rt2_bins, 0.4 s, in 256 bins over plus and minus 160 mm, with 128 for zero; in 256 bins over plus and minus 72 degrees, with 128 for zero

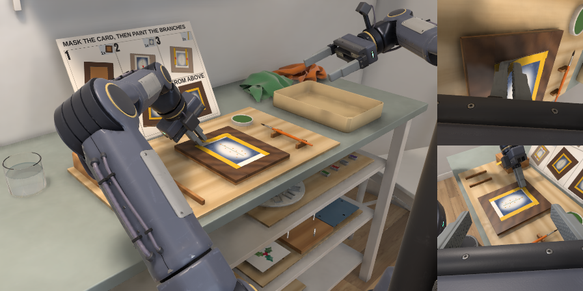R 529 -259 222, 11 91 -41, 99 -12 0, 110. L 609 22 45, 20 -58 -79, 25 -75 61, 6. Base. Camera -265 373 506, 81 -37 -45, -41 -91 3

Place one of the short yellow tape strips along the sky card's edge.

0 128 128 128 128 128 128 0 127 131 128 128 128 128 236 128 128 128
